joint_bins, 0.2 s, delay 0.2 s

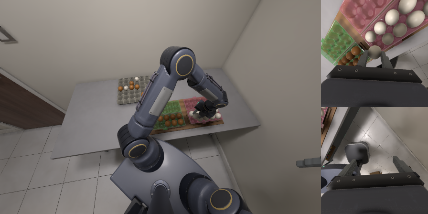R joints 19 -5 0 100 -19 79 -17, 326 -398 1156, 0 0 -100, 0 -100 0, 110. L joints -23 53 8 93 -41 60 57, 449 30 924, 0 22 -97, -3 -97 -22, 38. Torso joints 568. Base. Head 35 58. Camera 29 38 1567, 43 30 -85, 57 -82 0

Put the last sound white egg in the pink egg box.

128 128 128 128 128 128 128 255 128 139 123 128 123 117 133 81 128 128 128 128 128 128
